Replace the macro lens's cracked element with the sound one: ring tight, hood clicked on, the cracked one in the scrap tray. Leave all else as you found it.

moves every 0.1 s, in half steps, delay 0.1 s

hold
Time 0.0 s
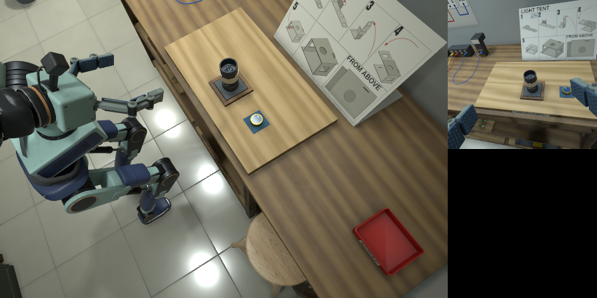C568 R442615340556553564576497436138e329556337

Re496504493
Re489508482
hold
hold
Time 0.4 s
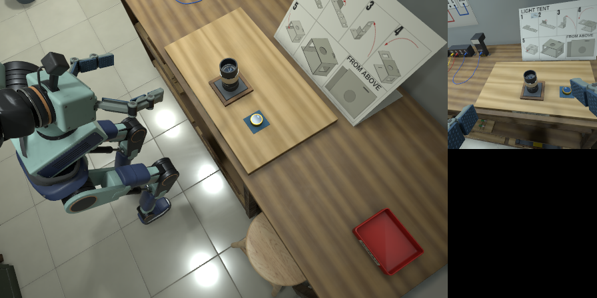C568 R442615340556553564576497436138e328557335

hold
B500499500
B499496500
B497490500
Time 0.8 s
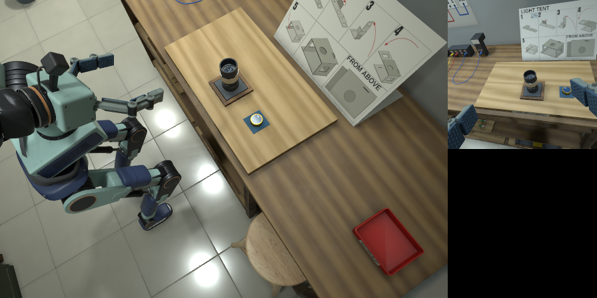C568 R442615339556553564576497436138e328557335

B494484500
B492478500
B491474500
B491470500
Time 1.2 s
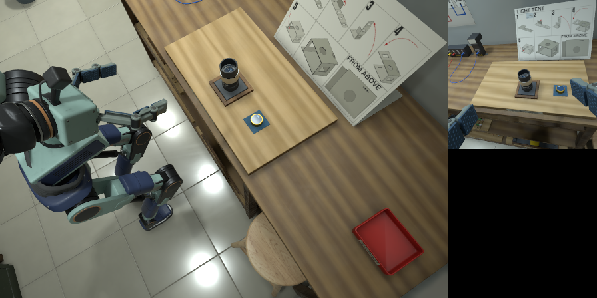C568 R445615330556553564576497435138e331557326

B490467500
B489465499
B488465499
B488465500
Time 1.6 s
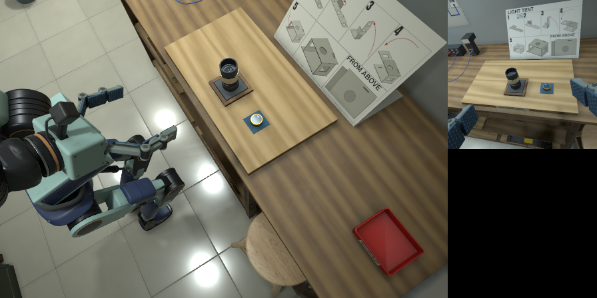C568 R451615318556553564576497435138e335557315

B489466500
B490468500
B491472500
B492475500
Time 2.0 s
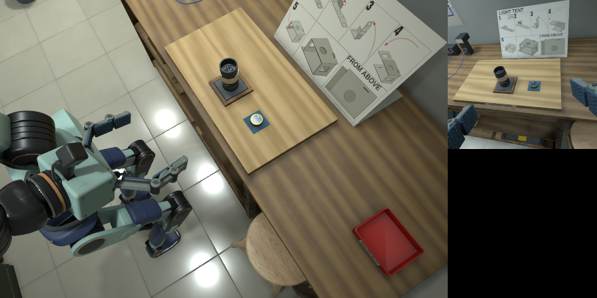C568 R456615302556553564576497435138e342556298

B493480500
B495486500
B497492500
hold
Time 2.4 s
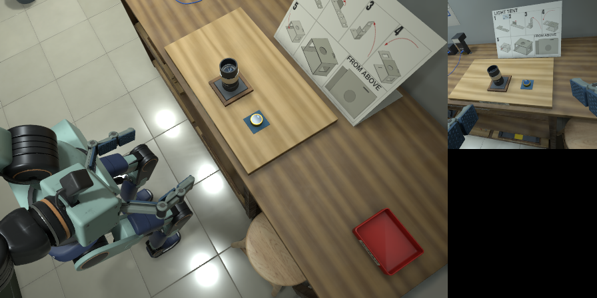C568 R459615295556553564576497435138e344556291

hold
hold
hold
hold
R512510519495502505496
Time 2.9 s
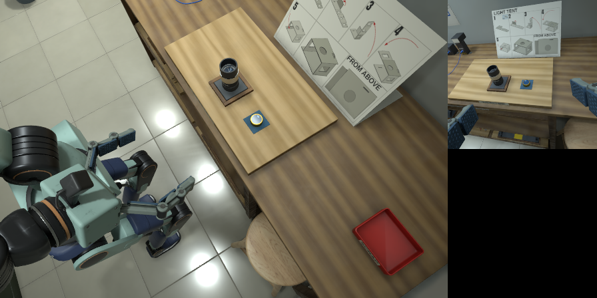C568 R459615296556553564576497435138e344556291

R526522540489504512488
R539534562482506518500e513496501
R542538567480508518500e516496491
R528524546e510500485
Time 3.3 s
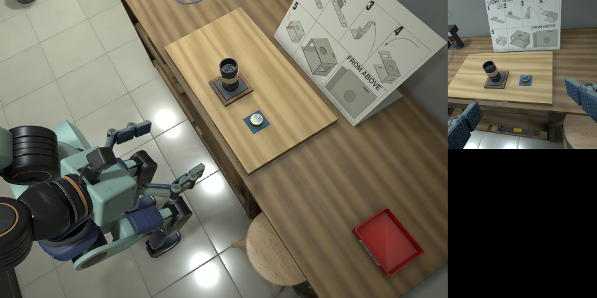C568 R465620305552564556574498433126e348555292

R509508516497502503500e497506474
Re487514462
Re486514458
R501500504498500501493e491514461
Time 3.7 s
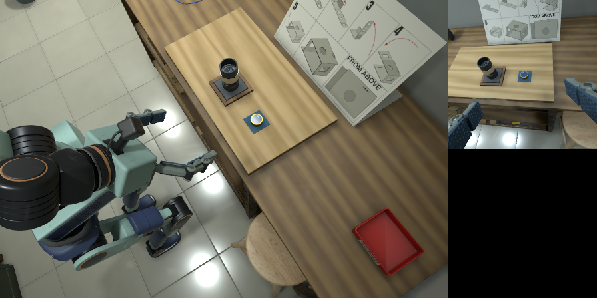C568 R467622309551568553573498432126e347556287

R515514531491504507500e517494495
R535532565484508517485e555472540
R543546585479510523500e577466557
R542546588477510523493e584472553
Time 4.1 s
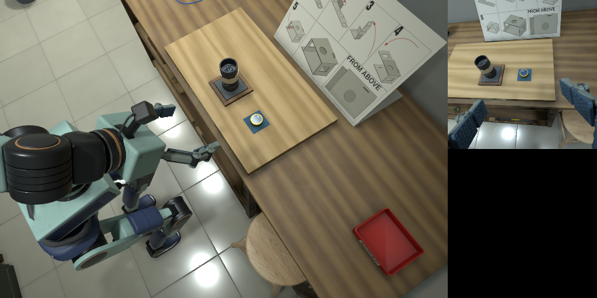C568 R472627318546576546571499430111e356553290

R537540591477510523500e588476554
R536540596479508523490e592482565
R530540597480508524500
R526538597480510524490
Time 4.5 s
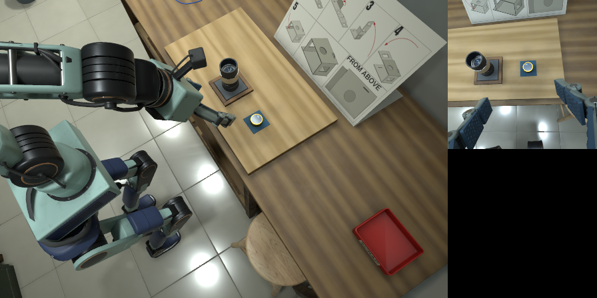C568 R480636338534589529566500425095e376549304

R520536598481510522500
R517536601482510524491
R512534601484510523500
R508534602484510523493
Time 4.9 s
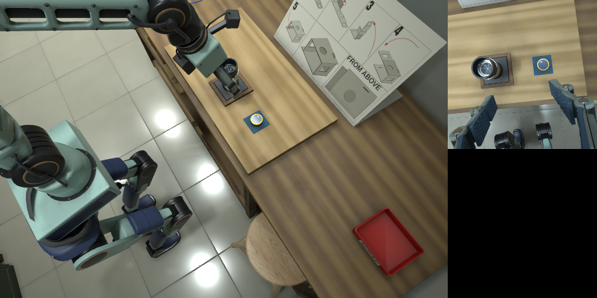C568 R485644360517598513560500420081e396552322

R503536597485508521500
R502540587487506518500e559548591
R502540564492506515500e540544576
R500536537496504507500e521530550
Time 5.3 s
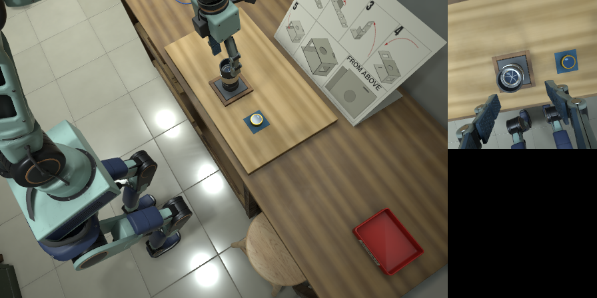C568 R485651378504600502556500417076e407560338

R499522513499502502500
hold
R502500499
hold
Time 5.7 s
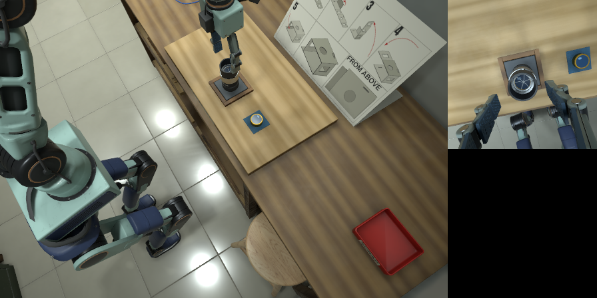C568 R485656383500600500554500416076e410564345

hold
R500516500
R502538499
R502554501
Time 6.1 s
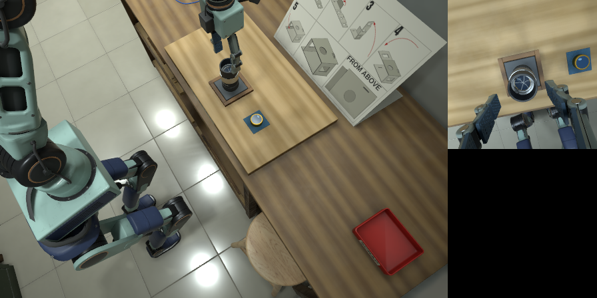C568 R486657383500600500554500416076e410564345

R502560501
R502554501
R502542499
R502524499
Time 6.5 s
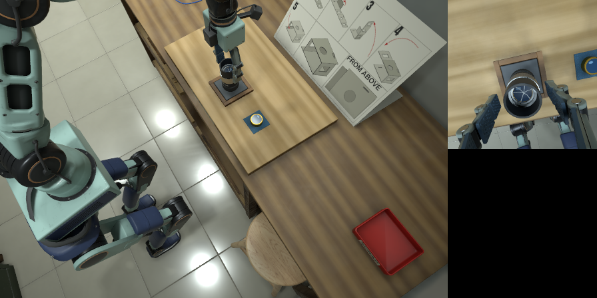C568 R486669383500600500554500416076e413567347

hold
hold
hold
hold
hold
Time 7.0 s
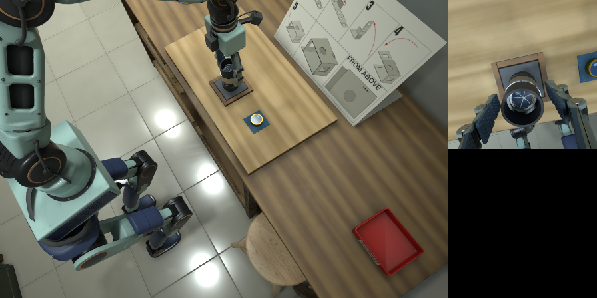C568 R487672383500600500554500416076e413568348

R499502498500500500460
R499502498500500500460
R500500500500500500460
R500500500500500500460
R500500500500500500460
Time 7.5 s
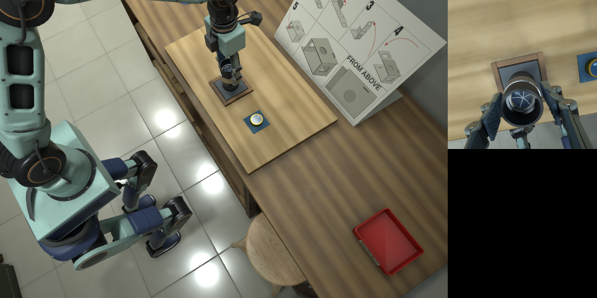C568 R486672383500600500554500416056e413568348

R500500500500500500490
R500500500500492500490
R500500500500454500490
R500500500500414500500
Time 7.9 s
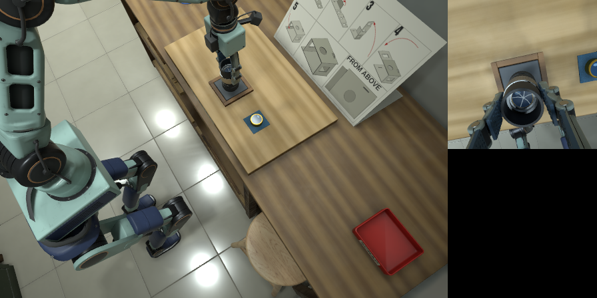C568 R486672383500600500560500420055e414568347

R500500500500396500500
R500500500500394500500
R500500500500392500500
R500500500502394499500
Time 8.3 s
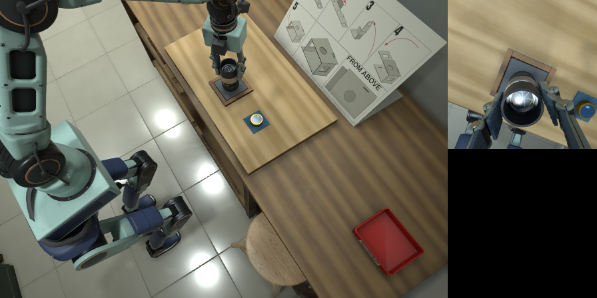C568 R486672383500600500597500474055e416567344

R500500500502392499500
R500498500500392500500
R500498500500394500500
R500498500500392500500
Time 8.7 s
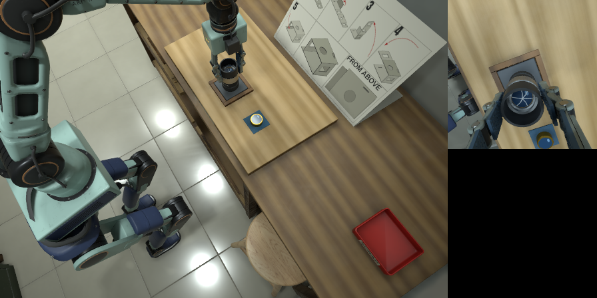C568 R486672383500600500586500551055e418566340

R500498500501392502500
R500498500501394502500e518502474
R500498500502392499500
R500498500502394499500
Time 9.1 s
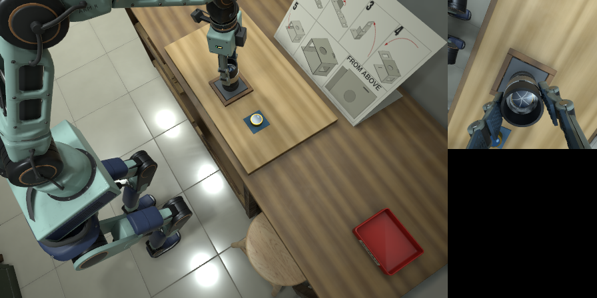C568 R486672383500600500522500598055e421567336

R500498500500392500500
R500498500500392500500
R500498500500392500500
R500498500500392500500
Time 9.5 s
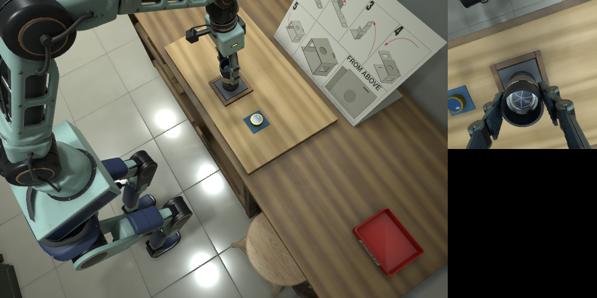C568 R486672383500600500445500583055e424567331

R500498500501392502500
R500498500501394502500
R500498500500392500500
R500498500502392499500
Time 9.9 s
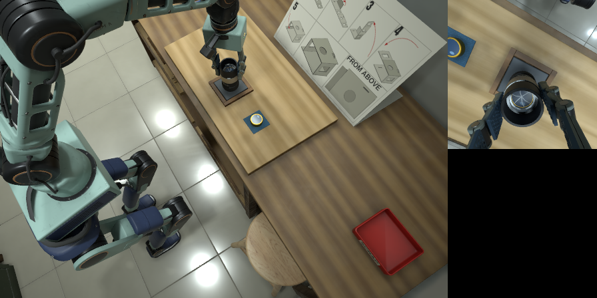C568 R486672383500600500402500518055e427568327

R500498500502392499500e521508471
R500498500500392500500
R500498500500392500500
R500498500500394500500
